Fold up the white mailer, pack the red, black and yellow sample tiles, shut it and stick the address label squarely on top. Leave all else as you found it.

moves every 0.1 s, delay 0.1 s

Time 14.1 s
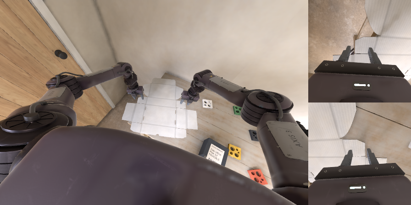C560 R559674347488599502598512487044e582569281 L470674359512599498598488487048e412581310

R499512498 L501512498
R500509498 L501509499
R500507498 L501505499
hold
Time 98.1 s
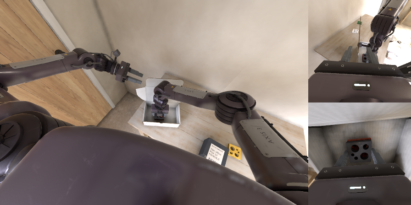C560 R510675324501600500600499493071e564573286 L483607350590543491493494400045e383549290

hold
hold
hold
R502497499
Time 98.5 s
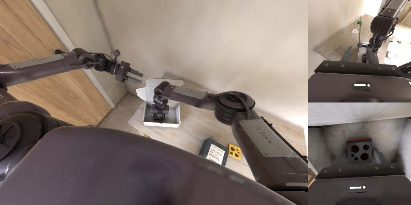C560 R510676323501600500600499493085e564574285 L483607350590543491493494400045e383549289

R501489499
R501479499
R502466498
R505457496500498500525
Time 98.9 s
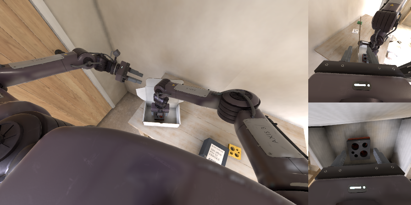C560 R510669323501600500600499493085e566572286 L483607350590543491493494400045e383549289

R516461491501495501500e526478500
R528472485503492502500
R542485479504488503500
R550494474504485503500
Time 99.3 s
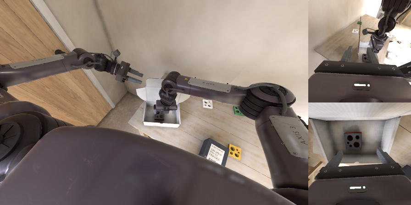C560 R519654319498600503600501503110e579563285 L484608350590543491493494400045e384549289

R553499472505484503500e558490467
R552499472505484503500
R552499472505484503500
R552499472505484503500
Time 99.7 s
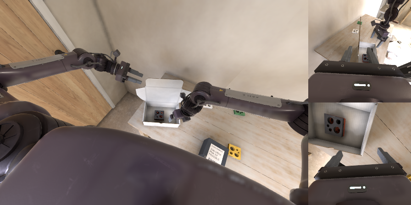C560 R542654307492599510596505527110e605559270 L483608350590543491493494400045e383549290

R553499472505484503500
R553499472505484503500e535490435
R553500472505484503500e527489433
R553499472505484503500e518490433
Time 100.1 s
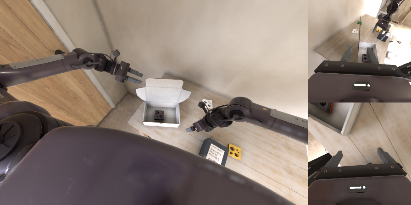C560 R565653295484598515586506550110e624555243 L483608350590543491493494400045e383549290

R553499472505484503500
R553500472505483503500
R553500472505483503500
R553499472505484503500
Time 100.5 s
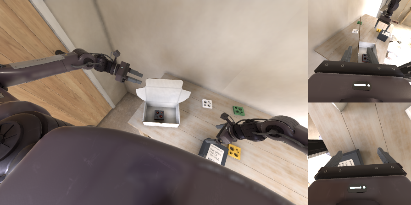C560 R588654283475595517571505571110e629552213 L483608350590543491493494400045e383549290

R552500472505484503500
R551502472505484503500
R548507473504485503500
R544511476504486502500
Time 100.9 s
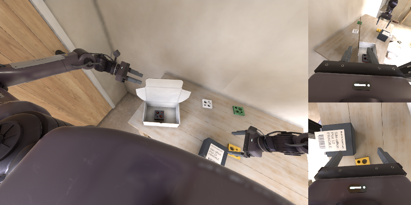C559 R611654272466592518552503586110e627551196 L483608350590543491493494400045e383549291

R533510481503489501500
R520507488502493501500
R509503494
hold
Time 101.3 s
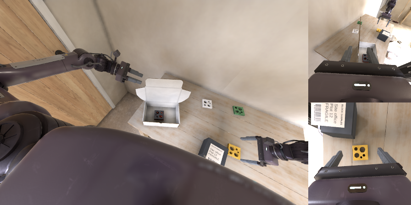C560 R623658264461591516539500592110e626551196 L483608350590543491493494400045e382549291

hold
hold
R501512499 L505502499
R502525498 L512505498
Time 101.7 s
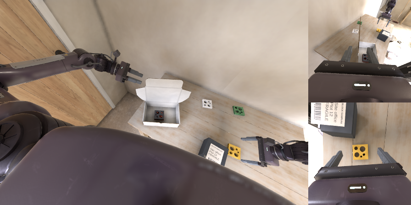C559 R624659265462591516539500592110e627551196 L483608350590543491493494400045e383549291

R502535498500501500500 L519508498499500500500
R502539499 L523510498
R501532498 L520509498
R500520498501501499460 L514506499500500499460
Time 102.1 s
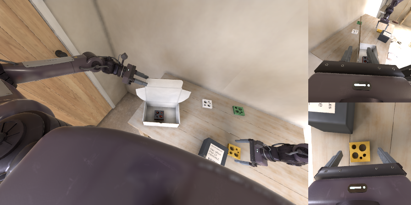C560 R625675264461591516540500592110e628555204 L492612350590543491493493401045e385550295

R499509499501501499460 L506502498500500499460
R499501499500500500460 L500500498500500500460
R499498499500500500460
R500499500500500500460
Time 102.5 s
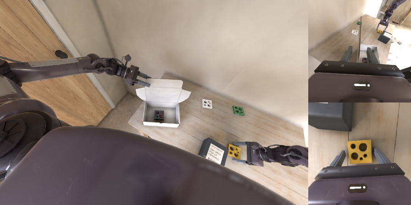C560 R625678264462591517540500592083e628557207 L495613350590543490493493401040e387550298

R500500500500500500460 L500500499500500500467
R499499500500500500460
R499499499500500500490
R500498499500500500490 L499499498502500500500
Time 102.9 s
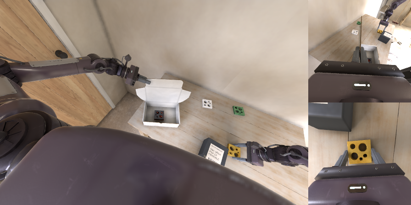C560 R625678264462591517540500592069e628557207 L495613350590543490493493401002e387550298

R500493499500500500490 L499500494514500499500
R499485500 L498501490527500498500
R499471499 L498504486538500497500
R497459500 L498507485545500496500
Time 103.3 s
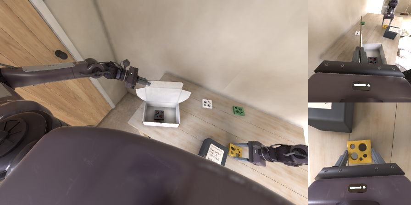C560 R625674264462591517540500592069e628556205 L494613347591542502492520402002e384551293

R490457504500503500500 L498511485549500496500
R480462510500506500500 L498514487551500496500
R467475519500510500500 L498516490551500496500
R455488525500513500500 L498517492550501496500e515517526
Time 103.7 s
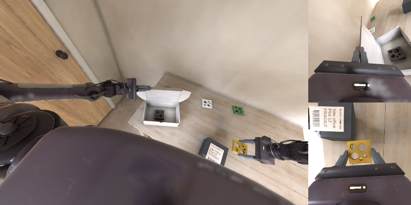C559 R619657268464591520547499589069e626551196 L494617341593524528496582443002e380552286

R448495528500515500500 L499518495551501497500e525526537
R446497528500516500500 L499518497550501497500e532534539
R446498527501516501500 L500517498548500497500e531542527
R447498526501515501500e506504528 L500515500543500498540e526545511
